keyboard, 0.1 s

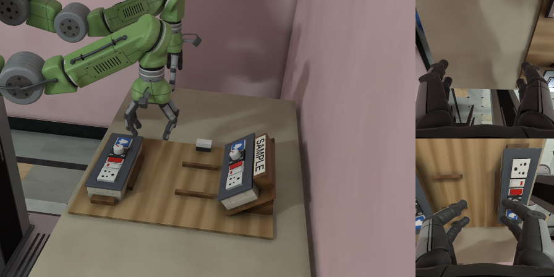R -101 645 972, 0 100 0, -99 0 12, 62, tips 18 -39 146, 18 39 147, -18 39 147, -18 -39 146. L -75 656 1299, 0 100 0, -11 0 -99, 126, tips 18 74 147, 18 -74 147, -18 -74 147, -18 74 147. Base. Camera 805, 4 56 83, 100 -6 0

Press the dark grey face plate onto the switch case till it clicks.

L> a1
